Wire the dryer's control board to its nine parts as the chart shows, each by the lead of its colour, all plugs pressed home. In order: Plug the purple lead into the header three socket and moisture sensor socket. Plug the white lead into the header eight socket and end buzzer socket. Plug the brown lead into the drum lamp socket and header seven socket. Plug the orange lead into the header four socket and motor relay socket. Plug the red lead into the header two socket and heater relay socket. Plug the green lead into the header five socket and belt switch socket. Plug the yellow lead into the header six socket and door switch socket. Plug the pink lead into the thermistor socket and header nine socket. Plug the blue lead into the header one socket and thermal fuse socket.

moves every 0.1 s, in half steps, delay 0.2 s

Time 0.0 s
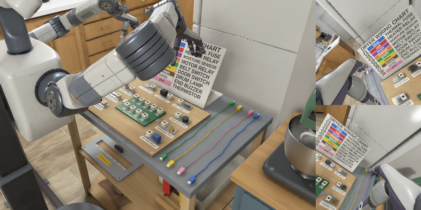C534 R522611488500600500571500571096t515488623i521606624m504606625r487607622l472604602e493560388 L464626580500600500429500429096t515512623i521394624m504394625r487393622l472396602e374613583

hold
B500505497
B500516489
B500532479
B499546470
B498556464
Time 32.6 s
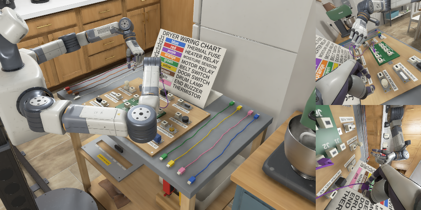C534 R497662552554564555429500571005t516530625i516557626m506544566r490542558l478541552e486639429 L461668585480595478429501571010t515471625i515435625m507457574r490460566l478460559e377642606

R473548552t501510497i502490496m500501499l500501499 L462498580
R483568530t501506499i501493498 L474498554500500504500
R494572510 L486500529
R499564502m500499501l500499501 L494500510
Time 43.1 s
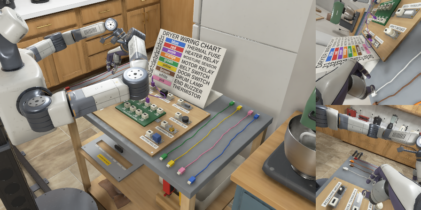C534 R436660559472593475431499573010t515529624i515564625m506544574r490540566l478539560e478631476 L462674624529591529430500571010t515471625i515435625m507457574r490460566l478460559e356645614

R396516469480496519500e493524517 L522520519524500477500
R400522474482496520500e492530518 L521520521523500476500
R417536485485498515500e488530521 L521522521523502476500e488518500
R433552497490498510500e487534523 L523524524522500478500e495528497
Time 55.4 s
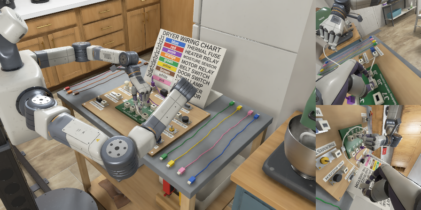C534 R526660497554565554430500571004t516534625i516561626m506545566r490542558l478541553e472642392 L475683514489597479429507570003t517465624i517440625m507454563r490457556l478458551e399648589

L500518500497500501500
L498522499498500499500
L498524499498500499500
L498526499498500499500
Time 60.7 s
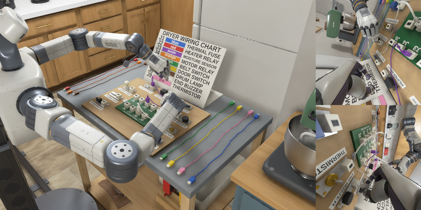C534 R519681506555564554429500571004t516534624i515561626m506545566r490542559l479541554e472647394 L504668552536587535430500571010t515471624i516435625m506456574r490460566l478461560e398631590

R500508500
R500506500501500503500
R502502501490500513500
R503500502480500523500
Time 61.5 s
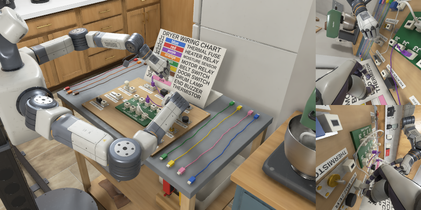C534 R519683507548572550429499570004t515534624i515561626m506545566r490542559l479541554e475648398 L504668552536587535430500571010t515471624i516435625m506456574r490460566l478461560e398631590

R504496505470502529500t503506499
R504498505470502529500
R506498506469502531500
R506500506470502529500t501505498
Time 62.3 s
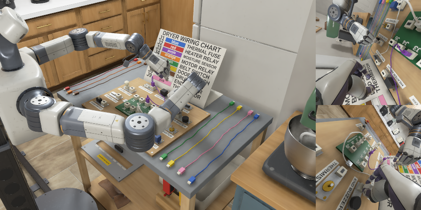C534 R519684507515598516430499572004t516534624i515560626m506545566r490542559l479541554e484642420 L504668552535587535429500571010t515471624i516435625m506456574r490460566l478461560e398631590

hold
R501502498503506502500t501509498i502491498r500500499l500500499
R501502498510508503500i502491497m500500499r500500498
R499506497510508503500m500500498l500501498
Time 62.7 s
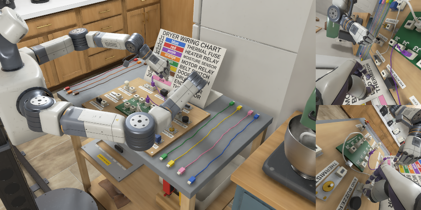C534 R519684507515598515430499572004t515534624i515560626m506545566r490542559l479541554e484642421 L504668552536587535430500571010t515471624i516435625m506456574r490460566l478461560e398631590

R501508498507504504500t501512496i501488496
R501510498504502505500t501514496i501487496r500501498
R503510499t502516495i502485495m500500499
Rt502517494i503483494
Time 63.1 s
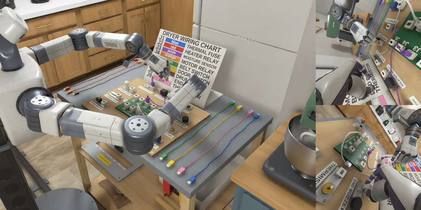C534 R519684507513597520434494575003t515533625i516560625m506545564r490542557l478541552e483644418 L504668552536587535430500571010t515471624i516435625m506456574r490460566l478461560e398631590

R502510501t502519493i503482493
Rt502520493i503481493
R502508501500500500500
R502508501
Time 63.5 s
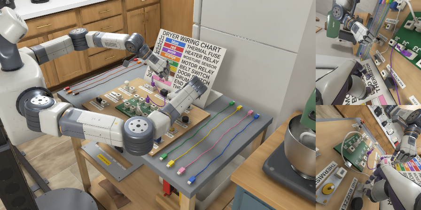C534 R519684507512597521434492575003t515534624i516560625m506545563r490543556l478542551e483644418 L504667552536587535430500571010t515471624i516435625m506456574r490460566l478461560e398631590

hold
hold
R502508501499500502500t503528488i505473487
Rt504533485i506468484
R503510502498500503500t505533484i507468483
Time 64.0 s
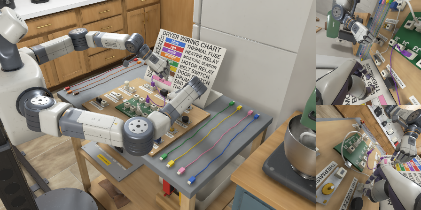C534 R519684507512597521434492575002t514535624i516559626m506545563r490543556l478542551e483645418 L504667552536587535430500571010t515471624i516435625m506456574r490460566l478461560e398632590

R503512502i506468483
R503514502
R502518501501500503500
R502520501
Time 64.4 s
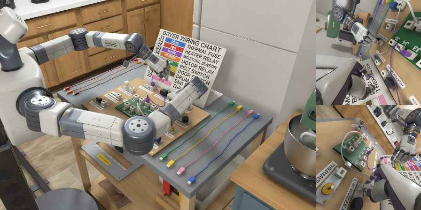C534 R519685507511597521434492575002t514535624i516559625m506545563r490543556l478542551e483645418 L504667552536586535430500571010t515471624i516435625m506456574r490460566l478461560e398631590

R503522502501500503500
R503524502501500503500
R503526502500500504500
R503526502501496503500
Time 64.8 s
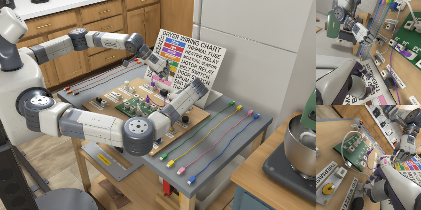C534 R519685507510597522435490575001t514535624i516559625m506545563r490543556l478542551e483645418 L504667552536586535430500571010t515471624i516435625m506456574r490460566l478461560e398631590

R505520503501492503500e501502510
R503520504499500502500
R503518504499508502500
R503518504499510502500
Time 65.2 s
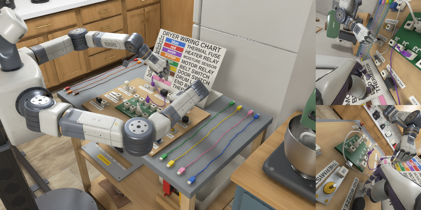C534 R519686507508597524433488573001t514535624i516559625m506545563r490543556l478542551e483646419 L504667552536586535430500571010t515471624i516435625m506456574r490460566l478461560e398632590

hold
hold
R503514504495498497500t505532485i506468484
R503510504490494494500t504524490i505476489m500500502r500499502l500499501
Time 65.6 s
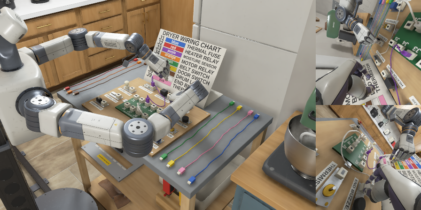C534 R519686507509597523437487576001t514535624i516559625m506545563r490543556l478542551e483646417 L504667552536586535430500571010t515471624i516435625m506456574r490460566l478461560e398632590

R500506504489492491500t502507498i501492497m500500504r500499503l501497503
R500502504489494491500t501495501i500504500m500499509r500498508l501498507
R499500502492496493500t501494500i500505500r500498507
Rt500494500i499506500
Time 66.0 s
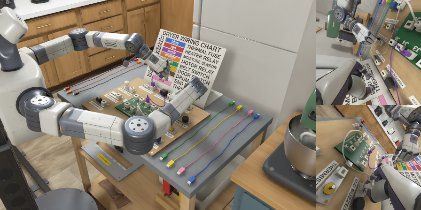C534 R519686507512597519434494575003t514534624i516560625m507544566r490542559l478539553e483645419 L504667552536587535429500571010t515471624i516435625m506456574r490460566l478461560e398631590

Rt500496500i499503500m500500503r500499503l500500502
Rt500499500m499500503
Ri500499500m499500503l500500501
Rm499501503
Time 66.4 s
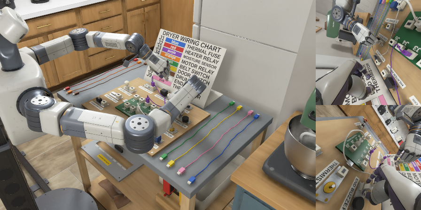C534 R519686507514598516433497574011t515528624i515565625m507543573r490540565l479539559e484644419 L504668552536587535430500571010t515471624i516435625m506456574r490460566l478461560e398631590

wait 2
Rm500500501
R500496500 L498502503
R498486499 L493502508
R497464498m501500500 L483500518501500498500
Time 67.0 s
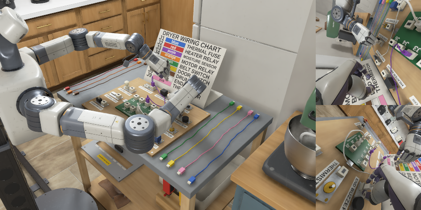C534 R519686507514598516433497574011t515529624i515565625m506544575r490540566l478539559e484644419 L504668552536587535430500571010t515471624i516435625m506456574r490460566l478461560e398631590

R492436498499500502500 L469498531502500497500
R486412501498500503500m500500499e504460505 L455498544505500496500
R477400508494498506500 L445498557505500496500
R469402519490498510500 L439498564505500496500
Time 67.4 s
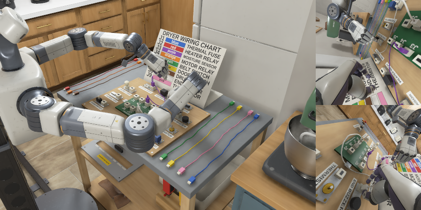C534 R519680507514598516433497574010t515529624i515565625m507544576r490540566l478539559e484641419 L501668555536586536429500571010t515471624i516435625m506456574r490460566l478461560e395632593

R456416533486498513500 L434500569505502496500e425500552
R440440542485500515500 L435500567506502494500
R420466545484500516500e505476537 L435498567506502494500
R406488546484500516500e502482529 L435498567506500494500
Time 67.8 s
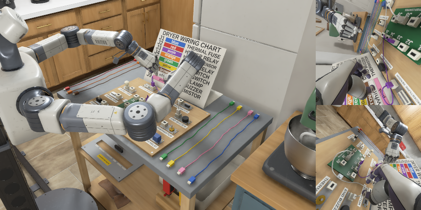C534 R513662510508599511432497573010t515529624i515564625m506544575r490540566l478539559e485633424 L490667567539583539430500571010t515471624i516435625m506456574r490460566l478461560e382632603

R396502547484498516500 L435498567505500496500
R390508549484498516500 L434500569506500494500
R391506551484498516500 L434498569506502494500
R391506551484500516500e502496542 L434498569506502494500
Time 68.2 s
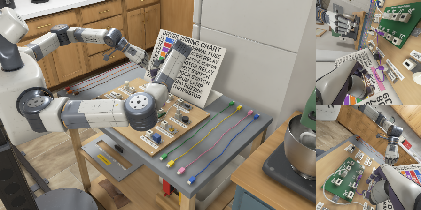C534 R495658518497600500432498573010t515529624i515564625m506544575r490540566l478539559e485630431 L477667580543580542430500572010t515471624i516435625m506456574r490460566l478461560e366633611

R390508549484500516500e501496551 L434498569506502494500
R391508547484500516500e499496555 L434500569505500496500
R390510549483498518500e497500563 L434500569505500496500
R392508550486498517500e495500566 L437498568506500494500
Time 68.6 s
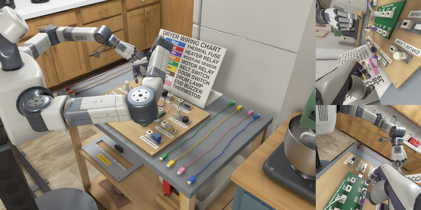C534 R473659527487599489432499573010t515529624i515564625m506544575r490540566l478539559e486629439 L465666594547576544431501572010t515471624i516435625m506456574r490460566l478461560e349635616

R390508549486498517500e492502567 L437500568506502494500
R390510549486500517500e490506568 L441502568506502494500
R392508550484500516500e486506570 L458506566506500494500
R392510550484500516500e481506579 L481512567507500495500
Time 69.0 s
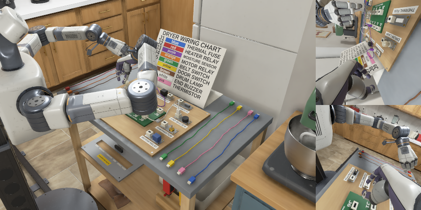C534 R452660536476595478431499572010t515529624i515564625m506544575r490540566l478539559e485629452 L452666607550573547431501573010t515471624i516435625m506456574r490460566l478461560e333637616

R392508550484500516500e478508577 L508522564507500495500
R390510549484498516500e473510577 L529528562506502494500
R392510550484498516500e468512578 L546534560506502494500
R392512550486500517500e463516582 L555536561506500494500
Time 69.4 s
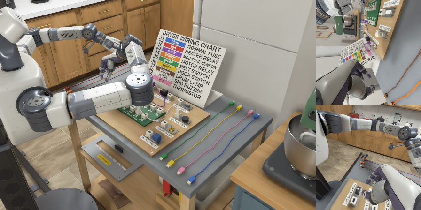C534 R430662545467589468431500572010t515529624i515564625m506544575r490540566l478539559e481630466 L447668620553569550432500573010t515471624i516435625m506456574r490460566l478461560e326638616

R396514547487500516500e461516574 L560538561506500494500
R407522544488500514500 L559538558506500494500e560522499
R422542537491500509500 L558540556506500494500e564526497
R435558535494500506500 L557538555506500494500
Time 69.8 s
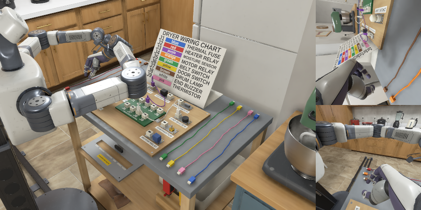C534 R409663555458581459430500571010t515529624i515564625m506544575r490540566l478539559e474633482 L458674632556565551432500574010t515471624i516435625m506456574r490460566l478461560e335642616

R450576527 L553544553505500496500
R460580526 L547542547
R467580523 L539538540
R471570518 L530532528501500498500
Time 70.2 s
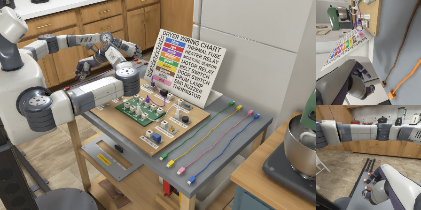C534 R395674561455576454429500571010t515529624i515564625m506544575r490540566l478539559e467639493 L468682643559561553433500574010t515471624i516435625m506456574r490460566l478461560e347648615

R479550513 L517524519
R486530508 L510514510
hold
hold
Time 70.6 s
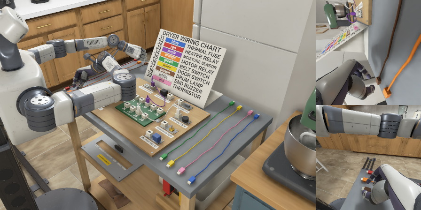C534 R389687565454576454430500571010t515529624i515564625m506544575r490540566l478539559e463647497 L475689649559561553433501574010t515471624i516435625m506456574r490460566l478461560e356654613

hold
R500500500
hold
R500504500 L500504500
R500510500 L499508502502498501500
R500518500e497524496 L499514502
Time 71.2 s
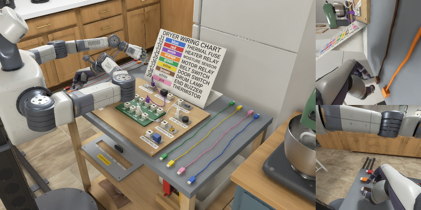C534 R389689566454577455430500571010t515529624i515564625m506544575r490540566l478539559e462648497 L475689650559560553433500574010t515471624i516435625m506456574r490460566l478461560e357654612

R501522503e495532497 L499518502
R501522503e495528497 L500520500499498502500
R500518500e497512501 L500518500
R500514500 L500512500
